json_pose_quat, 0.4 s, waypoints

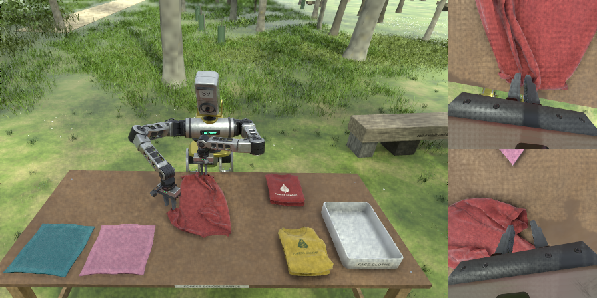R 516 -211 793, 0 0 -100, -55 -84 0, 34. L 270 -41 805, 1 0 -100, -5 -100 0, 9. Base. Camera 1556 -31 1803, -84 7 -54, 7 100 2
{"right": {"position": [0.516, -0.211, 0.793], "rotation": [0.000, -0.958, 0.286, 0.000], "gripper": 0.034}, "left": {"position": [0.270, -0.041, 0.805], "rotation": [0.001, 1.000, -0.025, 0.004], "gripper": 0.009}, "base": [0.000, 0.000, 0.000]}

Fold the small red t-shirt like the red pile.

{"left": {"position": [0.275, 0.002, 0.774], "rotation": [0.000, 1.000, -0.026, 0.003]}}
